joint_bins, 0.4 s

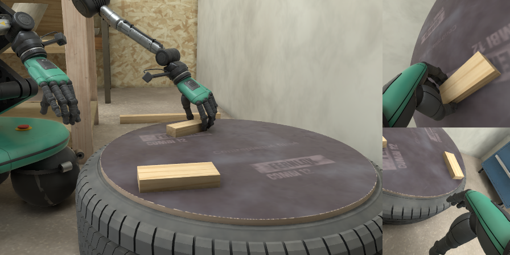R joints 41 16 -84 101 -23 -84 87, 355 64 364, -1 0 -100, 100 0 -1, 96, tips 15 -12 123, 21 106 124, 4 106 125, -13 107 122, -28 104 102. L joints 19 34 -6 74 36 -24 -23, 523 432 287, 6 26 -96, -97 25 0, 39, tips 16 -20 124, 21 -73 126, 4 -74 126, -12 -66 122, -28 -68 109. Torso joints 21. Camera 1096 -485 589, -53 80 -28, 83 55 2

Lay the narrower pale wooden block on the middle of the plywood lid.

128 128 128 128 128 128 128 255 128 128 128 128 128 128 128 128 128 128 128 128 128 128 128 133 126 132 138 119 112 135 64 128 128 128 128 128 128 128 128 128 128 128 128 128 128 128 128
